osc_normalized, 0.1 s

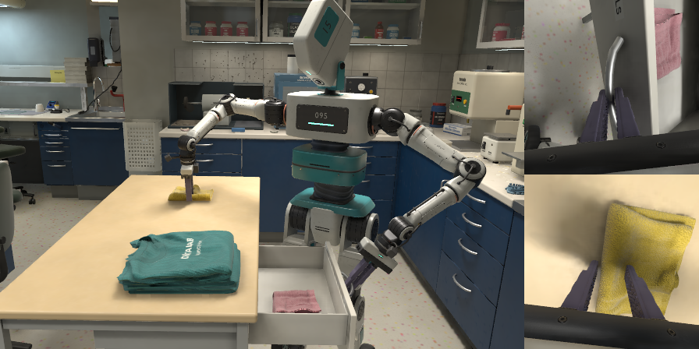R 167 -610 829, -18 -11 -98, -84 -51 21, 44. L 381 221 716, 30 -51 -81, 40 -70 59, 12. Base. Camera 1636 597 1442, -84 -48 -26, -50 87 2

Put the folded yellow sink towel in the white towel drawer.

[0.001, -0.002, -0.003, 0.000, 0.000, 0.000, 0.31, 0.000, 0.000, 0.000, 0.000, 0.000, 0.000, 1.00, 0.000, 0.000, 0.000]
